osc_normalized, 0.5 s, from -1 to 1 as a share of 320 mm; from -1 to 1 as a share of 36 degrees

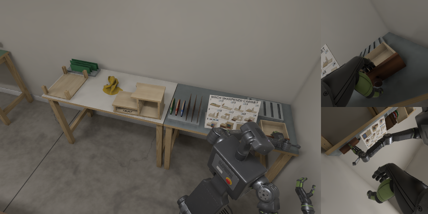R 401 -293 216, 95 18 25, -18 98 -1, 41, tips 15 19 124, 21 75 126, 4 75 125, -13 75 122, -28 77 109. L 654 88 45, 22 26 -94, -62 -71 -34, 64, tips 15 -7 124, 21 -86 126, 4 -86 125, -12 -87 122, -26 -84 111. Base. Camera -728 -361 1528, 36 60 -71, 87 -50 1

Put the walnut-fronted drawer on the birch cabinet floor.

[0.000, 0.000, 0.000, 0.000, 0.000, 0.000, 0.15, 0.000, 0.000, 0.000, 0.000, 0.000, 0.000, 0.000, 0.000, 0.000, 0.000, 0.000, 0.000, 0.000, 0.000, 0.000, 0.000, 0.000, 0.000, 0.000, 0.000, 0.000, 0.03, 0.000, -0.027, 0.000, 0.000, 0.026, 0.000, 0.000, 0.030, 0.000, 0.000, 0.029, 0.000, -0.001, 0.001, -0.003, 0.000, 0.000, 0.000]
